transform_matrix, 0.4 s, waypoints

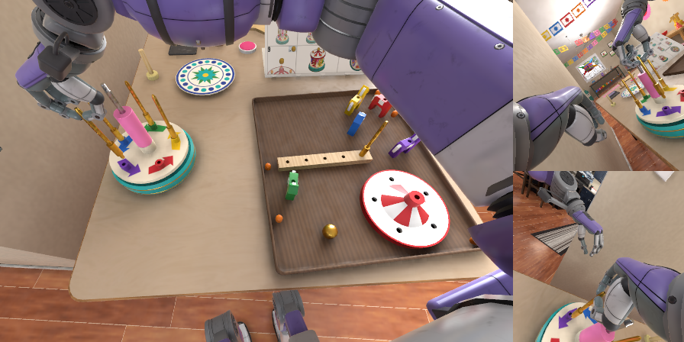R 514 178 943, 5 7 -100, 39 92 9, 0, tips 18 34 106, 19 53 108, 7 44 64, -10 42 57. L 518 363 909, 43 -24 -87, -76 42 -50, 10, tips 15 -34 125, 21 -60 126, 4 -59 125, -12 -60 122. Base. Head -18 59. Camera 174 -21 1205, 48 -16 -86, -31 -95 0
right matrix: -0.919 0.390 0.048 0.514 0.393 0.917 0.072 0.178 -0.016 0.085 -0.996 0.943; gripper: 0.000; thumb: 0.018 0.034 0.106; index: 0.019 0.053 0.108; middle: 0.007 0.044 0.064; ring: -0.010 0.042 0.057
left matrix: -0.489 -0.757 0.434 0.518 -0.872 0.425 -0.243 0.363 0.000 -0.497 -0.868 0.909; gripper: 0.010; thumb: 0.015 -0.034 0.125; index: 0.021 -0.060 0.126; middle: 0.004 -0.059 0.125; ring: -0.012 -0.060 0.122
base: 0.000 0.000 0.000
head: -0.318 1.036

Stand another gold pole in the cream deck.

right matrix: -0.921 0.386 0.059 0.519 0.389 0.918 0.079 0.191 -0.024 0.096 -0.995 0.924; thumb: 0.018 0.037 0.105; index: 0.020 0.049 0.105; ring: -0.010 0.041 0.057
left matrix: -0.490 -0.756 0.434 0.518 -0.872 0.425 -0.244 0.362 0.000 -0.498 -0.867 0.909; thumb: 0.015 -0.034 0.124; middle: 0.004 -0.060 0.125; ring: -0.012 -0.061 0.122
